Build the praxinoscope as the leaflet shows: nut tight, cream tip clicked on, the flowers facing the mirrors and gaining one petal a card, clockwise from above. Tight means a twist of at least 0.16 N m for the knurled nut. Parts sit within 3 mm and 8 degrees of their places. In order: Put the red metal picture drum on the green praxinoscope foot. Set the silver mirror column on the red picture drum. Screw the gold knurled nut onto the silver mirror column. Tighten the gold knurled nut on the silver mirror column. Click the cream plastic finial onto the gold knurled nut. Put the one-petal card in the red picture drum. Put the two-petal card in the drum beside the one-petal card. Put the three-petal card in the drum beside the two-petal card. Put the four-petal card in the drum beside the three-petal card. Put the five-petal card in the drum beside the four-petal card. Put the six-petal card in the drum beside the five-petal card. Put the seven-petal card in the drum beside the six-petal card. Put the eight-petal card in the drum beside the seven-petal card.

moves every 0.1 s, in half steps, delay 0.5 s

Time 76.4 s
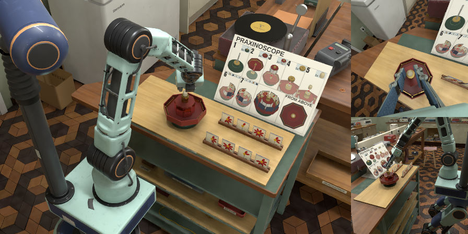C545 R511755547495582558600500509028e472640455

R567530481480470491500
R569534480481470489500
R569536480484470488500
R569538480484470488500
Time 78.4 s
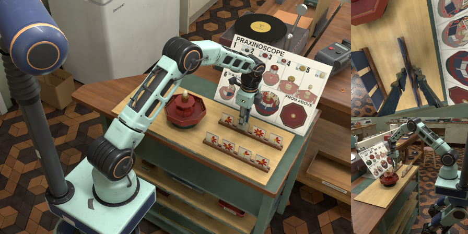C545 R570786531501600499553500585021e507673487

R498500499500500500490
R499500497500500500478
hold
hold
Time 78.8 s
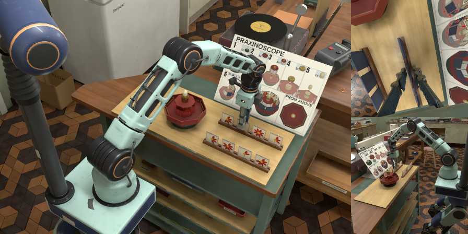C545 R570786531500600500553500585021e507673487

hold
hold
hold
hold
hold
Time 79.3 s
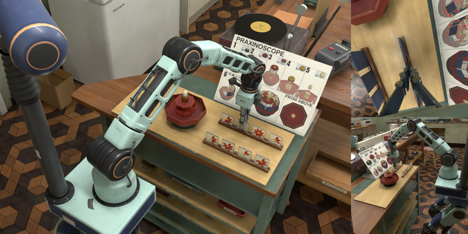C545 R570786530500600500553500585002e507673487

R498474499
R497446501
R489420507
R479412516
R461416528
R446428538
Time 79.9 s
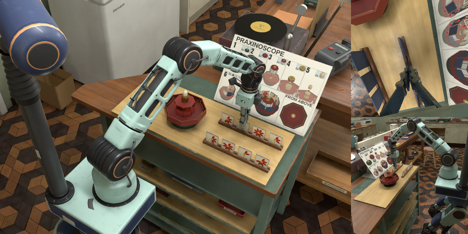C545 R570786530500600500553500585001e507673487

R431448548
R425468553
R419484559500500500500
R417496558
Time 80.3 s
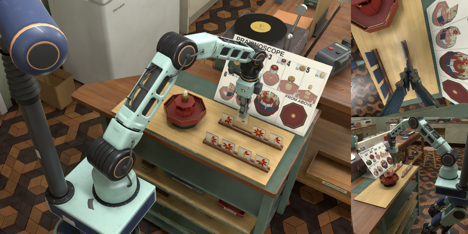C545 R567771532501600500553500585001e502666484

R415506559
R417516558
R420526558
R424530555
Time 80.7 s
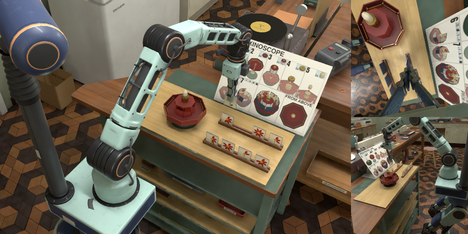C545 R553759541501600500553500585001e493661485

R440532544
R460530530
R479518516
R490508506
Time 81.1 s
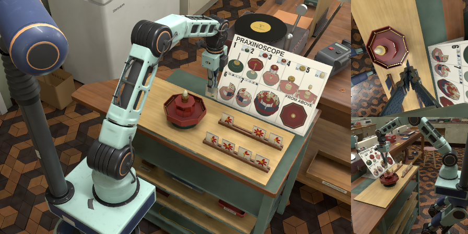C545 R535760554501600499553500585001e484660489

hold
hold
hold
R502508501
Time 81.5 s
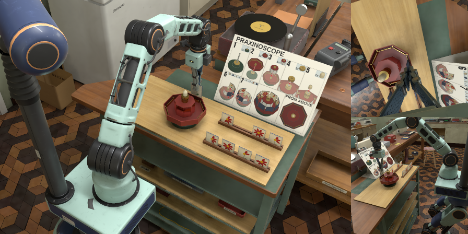C545 R523766563501600499553500585001e479663494

R502516504
R504518505500498500500
R504512505
R503512502
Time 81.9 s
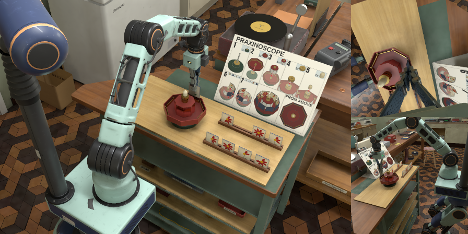C545 R521767564501600500553500585001e479663495

R502514501
R500514500
R500512500
R498508499
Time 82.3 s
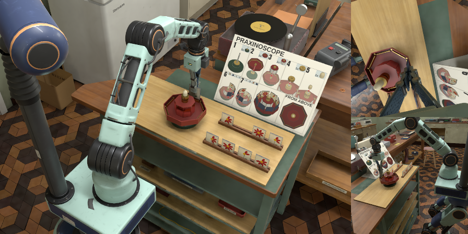C545 R521770565501600500552500585001e480665496

R500504500
hold
hold
R500500500500500500510
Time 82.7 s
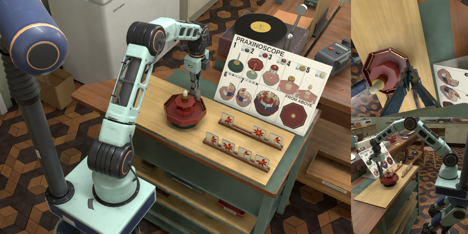C545 R522773565501600500552500585001e480666497

hold
hold
hold
hold
hold
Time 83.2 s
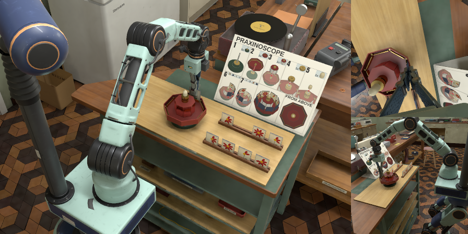C545 R521774565501600500552500585001e480666497

hold
R500474500500500500506
R503448495500496500500
R515442474500470500500
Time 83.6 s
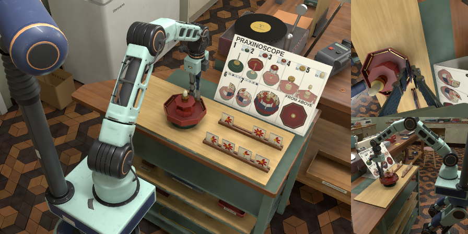C545 R521774565501600500552500585016e480666497

R529456454500444500500
R536476442500428500500
R538492439500424500500
R540500440497424501500
R540504440497424501500
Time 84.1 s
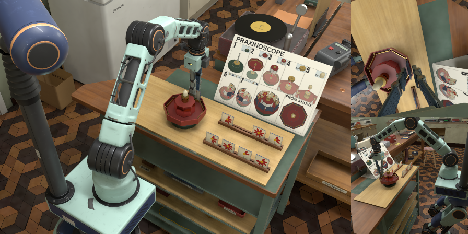C545 R522770565501600500552500586020e480664495

R538506439500422500500
R539508437500422500500
R540510440498422499500
R538514439498422499500
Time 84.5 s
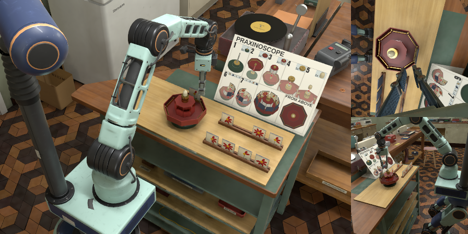C545 R529762553501600501504499600022e484657485

R538514439500424500500
R539512437500424500500
R540514440498422499500
R540516440498422499500
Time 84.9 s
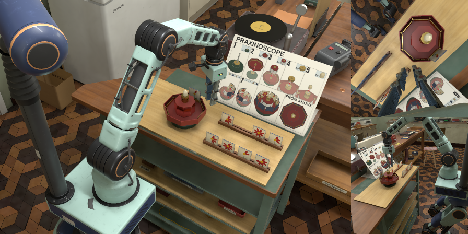C545 R537763540501600501449500586022e490654477

R539518437497422501500
R538518439498424499500
R538520439500422500500
R538520439500422500500e535508456
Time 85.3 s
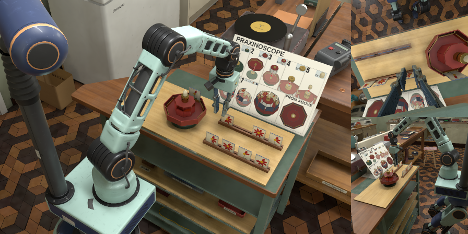C545 R546766527500600501410500544022e495653469

R541522438498422499500
R539526442498426499500
R535534444498428499500
R532540449500436500500
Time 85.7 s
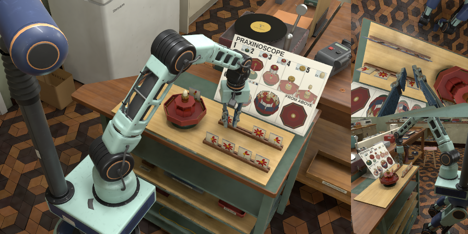C545 R553769515500600500400500494022e501653461

R519546467500460500500
R506546490
R499530502
R499512502
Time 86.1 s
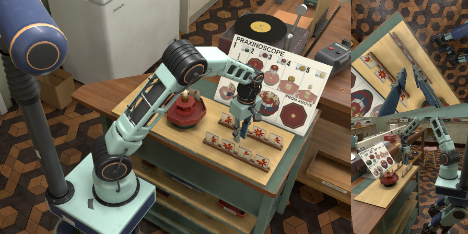C545 R563775501500600500424500435022e509655452

hold
hold
hold
R501500498500500500478
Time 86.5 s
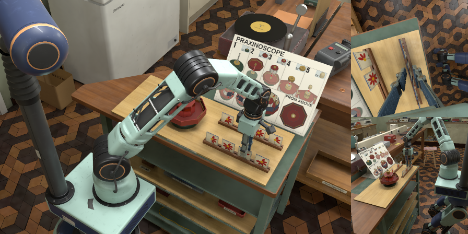C545 R567784494500600500448500415022e515660448

hold
R500500500
hold
hold
hold
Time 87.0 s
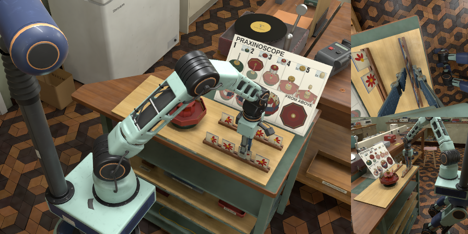C545 R567786494500600500447500415022e516660449

hold
hold
hold
hold
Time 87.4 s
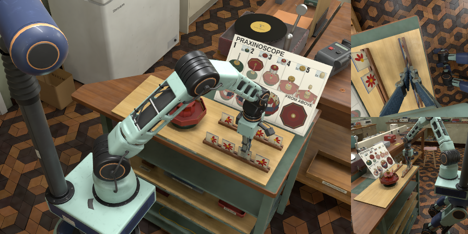C545 R567786494500600500447500415002e516660449

R500474500
R499444502
R494418510500504500500
R487406522500508500500
R475408539499514502500
R465418552499518502500
